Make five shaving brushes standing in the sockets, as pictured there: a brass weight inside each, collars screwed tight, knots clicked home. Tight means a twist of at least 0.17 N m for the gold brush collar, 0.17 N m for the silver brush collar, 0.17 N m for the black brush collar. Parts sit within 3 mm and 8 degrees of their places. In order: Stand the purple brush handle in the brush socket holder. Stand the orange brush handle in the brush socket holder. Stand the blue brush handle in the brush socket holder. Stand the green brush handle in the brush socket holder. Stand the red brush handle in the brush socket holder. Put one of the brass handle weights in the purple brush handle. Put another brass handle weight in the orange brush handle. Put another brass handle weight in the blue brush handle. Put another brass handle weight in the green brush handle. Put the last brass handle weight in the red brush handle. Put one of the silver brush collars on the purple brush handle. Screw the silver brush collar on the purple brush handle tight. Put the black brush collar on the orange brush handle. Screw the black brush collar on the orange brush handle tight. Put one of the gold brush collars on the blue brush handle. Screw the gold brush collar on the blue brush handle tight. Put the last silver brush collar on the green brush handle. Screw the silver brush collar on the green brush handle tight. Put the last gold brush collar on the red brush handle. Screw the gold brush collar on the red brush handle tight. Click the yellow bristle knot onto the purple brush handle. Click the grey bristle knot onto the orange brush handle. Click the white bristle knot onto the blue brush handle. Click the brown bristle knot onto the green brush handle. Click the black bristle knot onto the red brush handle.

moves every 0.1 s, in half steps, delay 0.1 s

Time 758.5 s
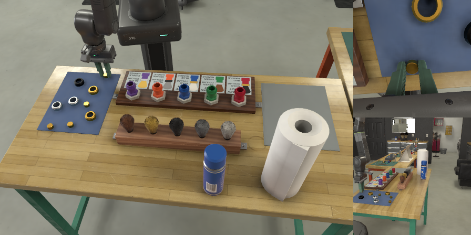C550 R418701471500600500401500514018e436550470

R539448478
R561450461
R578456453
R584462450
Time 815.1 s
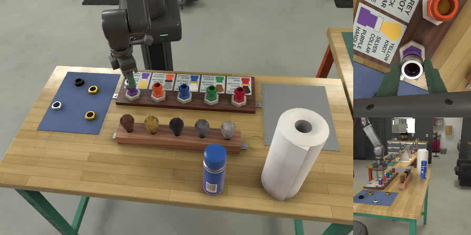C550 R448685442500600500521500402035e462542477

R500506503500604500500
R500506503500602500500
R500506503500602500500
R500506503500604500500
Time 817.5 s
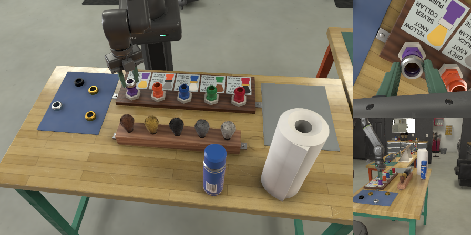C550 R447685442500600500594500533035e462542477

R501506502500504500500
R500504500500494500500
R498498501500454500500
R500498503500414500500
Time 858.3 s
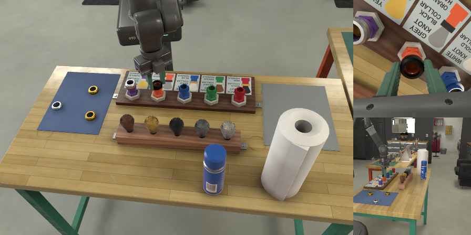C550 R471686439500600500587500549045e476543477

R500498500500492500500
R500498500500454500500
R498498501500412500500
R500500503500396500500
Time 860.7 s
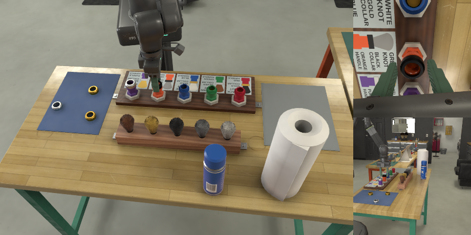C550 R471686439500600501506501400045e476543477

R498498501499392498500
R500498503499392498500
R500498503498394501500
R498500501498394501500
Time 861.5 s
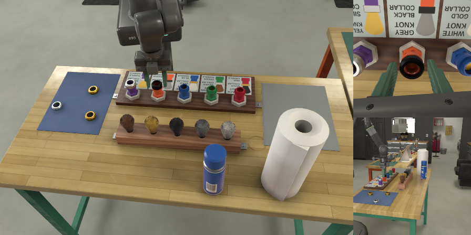C550 R471686438500600500600500502045e476543477

hold
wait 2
R498500501500500500492
R498500501500508500500
R500500503499546498500
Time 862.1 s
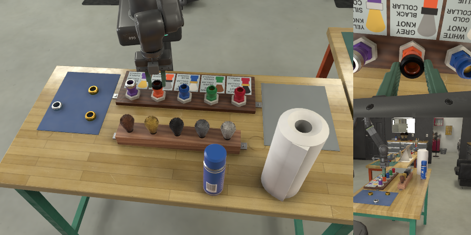C550 R471686438500600500600500501035e476543477

R500500503499586498500
R500500503500604500500
R500500503500608500500
R500500503500608500500
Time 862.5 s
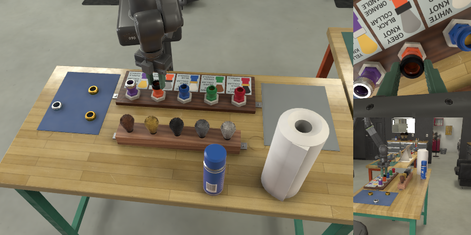C550 R471686438500600500575500434035e476543477

R500500503502608499500
R500500503502608499500
R500500503500610500500
R500500503500610500500
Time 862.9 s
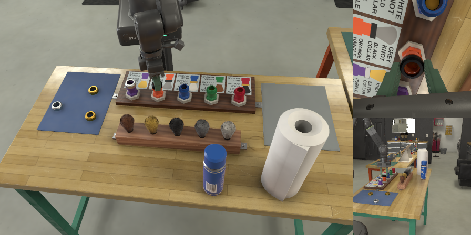C550 R470686438500600500502500400035e476543477

R500500503502608499500
R500500503502608499500
R500500503500608500500
R500500503500608500500
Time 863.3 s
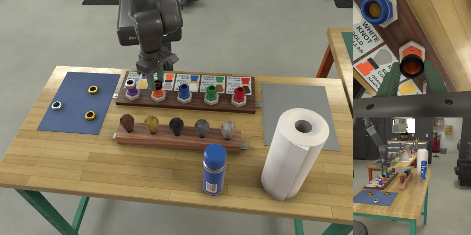C550 R470686438500600500435500424035e476543477

R500500503502608499500
R500500503502608499500
R500500503502610499500
R500500503500610500500
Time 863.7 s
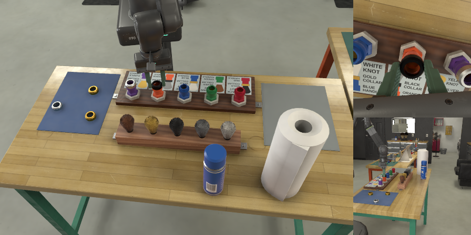C550 R470686439500600500400500496035e476543477

R500500503500608500500
R498500501502608499500
R498500501502608499500
R498500501500608500500
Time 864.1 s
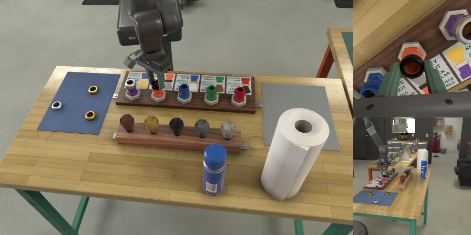C550 R470686438500600500437500578035e476543477

R500500503500608500500
R498500501500608500500
R498500501500608500500
R498500501500608500500
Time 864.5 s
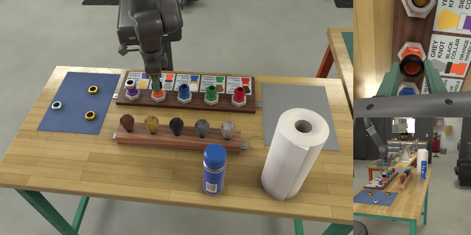C550 R470686438500600500515500599035e476543477

R498500501498608501500
R498500501498610501500
R498500501500602500510
R497500503500562500500
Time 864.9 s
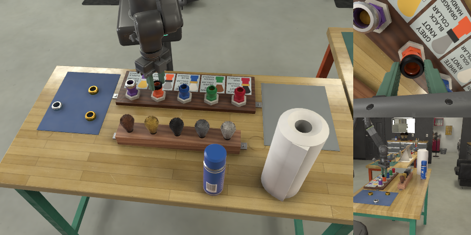C550 R470686438500600500577500564035e476543477

hold
hold
R498498501498500501500
R501498502
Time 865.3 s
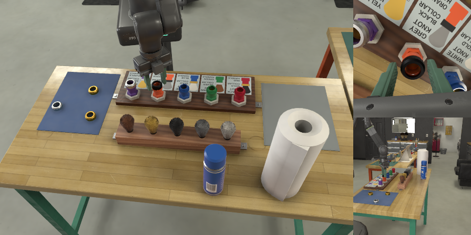C550 R470686439500600500587500550045e476543477

R501498502500492500500
R498500501500454500500
R498500501500414500500
R500498503500396500500
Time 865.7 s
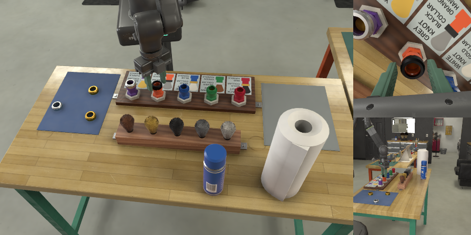C550 R470686438500600500565500576045e476543477

R500498503500392500500
R500498503500392500500
R498500501500392500500
R500498500500392500500
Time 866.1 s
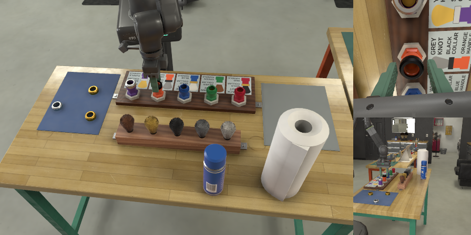C550 R470686439500600500489500599045e476543477

R501498502500394500500
R500498503500392500500
R498500501500392500500
R498500501500392500500
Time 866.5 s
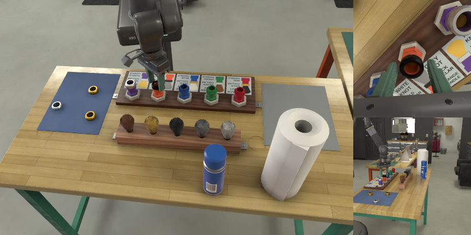C550 R470686439500600500426500567045e476543477

R500498503500392500500
R500498503500392500500
R500498503500392500500
R498500501500394500500
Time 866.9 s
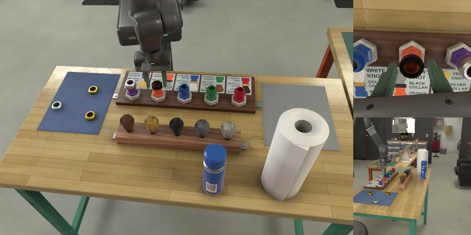C550 R470686439500600500402500481045e476543477

R500500500500394500500
R500498500500392500500
R500498503500392500500
R500498503499392498500
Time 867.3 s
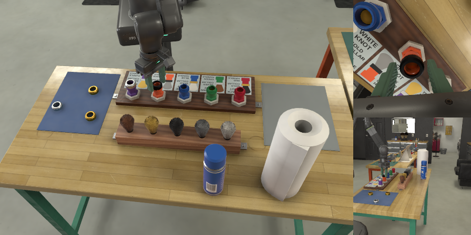C550 R470686438500600501439500421045e476543477

R498500501499392498500
R498500501500392500500
R498498501498392501500
R501498502498392501500
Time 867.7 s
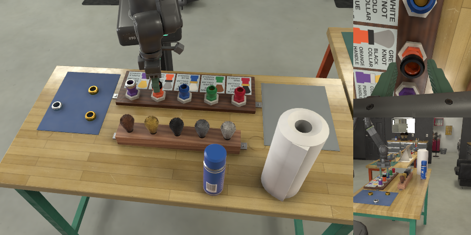C550 R470686438500600500527500404045e476543477

R500498503500392500500
R500500503500394500500
R498498501500394500500
R498498501500392500500
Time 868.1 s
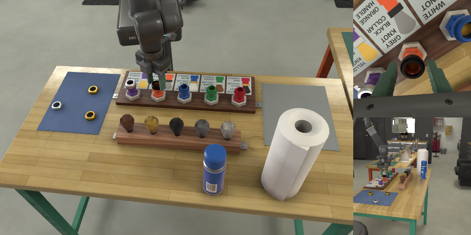C550 R470686439500600500589500454045e476543477

R498498501500398500484
R500500503500434500500
R500500503500474500500
R500500503500494500500
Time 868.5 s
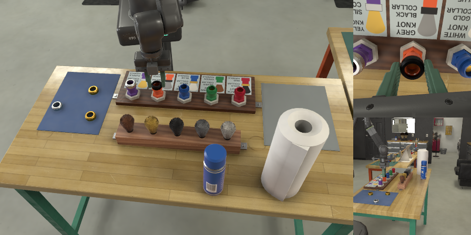C550 R470686439500600500600500503035e476543477

R498498501
R498498501500500500492
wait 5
R497498503
hold
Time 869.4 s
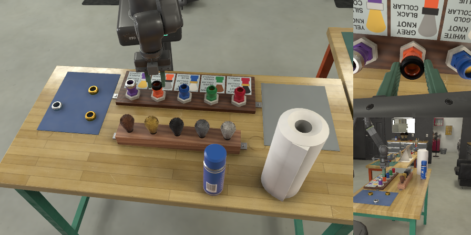C550 R470686439500600500600500503035e476543477

hold
R497498503500544500500
R497498503500588500500
R497500503501604502500
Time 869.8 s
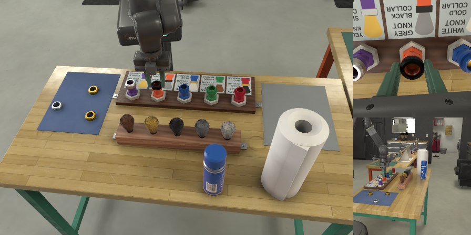C550 R470686439501600500596499471035e476543477

R497500503500606503500
R497500503500606503500
R497498503501604502500
R497498503501604502500
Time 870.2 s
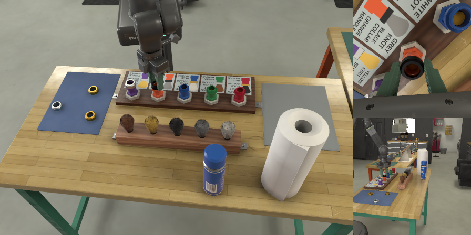C550 R470686439500600500546500411035e476543477

R497500503501606502500
R497500503500606500500
R497500503500606500500
R497500503501606502500
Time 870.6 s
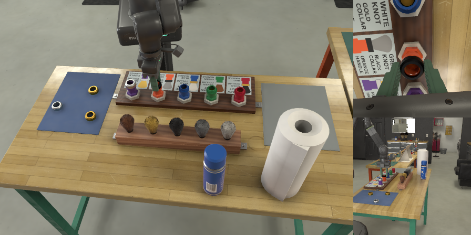C550 R470686439501600500468500405035e476543477

R497500503501604502500
R497500503500604503500
R497500503500606503500
R497500503500606500500
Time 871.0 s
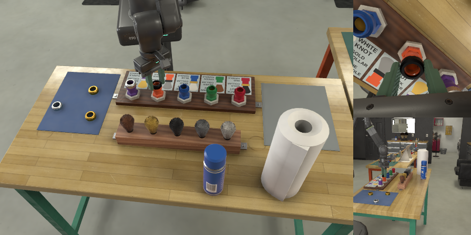C550 R470686439500600500410500457035e476543477

R496500501500606500500
R496500501501604502500
R496500501500604503500
R496500501500606503500
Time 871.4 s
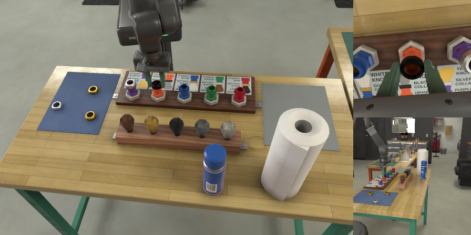C550 R470686439501600500406501534035e476543477

R497500503500606503500
R497500503500606503500
R495500504501606502500
R495498504501604502500
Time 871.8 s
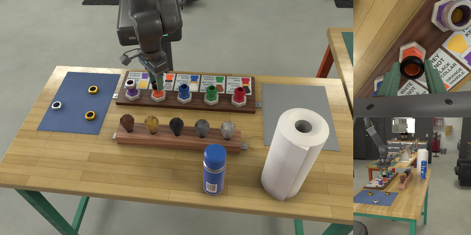C550 R470686438501600500460501591035e476543477

R497498503501604502500
R498498504501606502500
R497500503500604500500
R497500503500590500500
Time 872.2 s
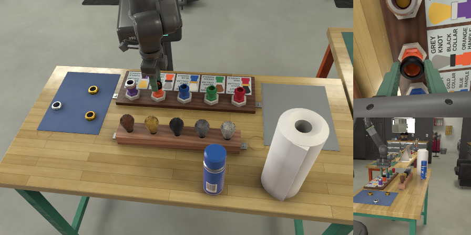C550 R470686438501600500528500596035e476543477

R497498503501576502500
R497498503501564502500
R498498501498550501500
R498498501498530501500
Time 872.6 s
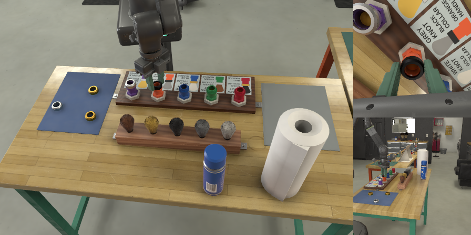C550 R470686439500600500573500568035e476543477

hold
hold
R499498498500502500515
hold
hold
